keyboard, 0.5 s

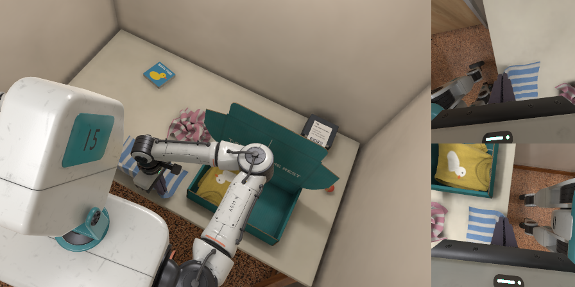R -64 1074 390, 15 99 -8, -49 0 -87, 3. L -277 1069 508, 0 100 0, 48 0 87, 3. Base. Camera 1179, 9 88 47, 99 -11 0

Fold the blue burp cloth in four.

R> a1 f6 s3 x1 L> a1 f6 s3 z2
